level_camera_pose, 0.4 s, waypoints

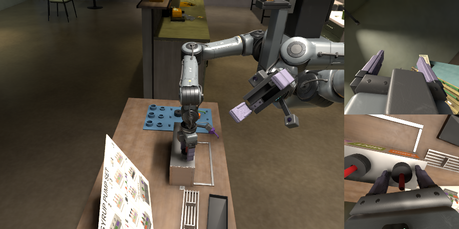R 91 821 1000, 0 100 0, 32 0 -95, 71. L 168 258 476, -52 -22 -82, -58 80 16, 94. Base. Camera 1748, 2 53 85, 100 -3 0
R523705500500600500532500405071 L542565369448478418442580516094 B500500500

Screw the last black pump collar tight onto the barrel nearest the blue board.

R522686504500600500537500407071 L542564369
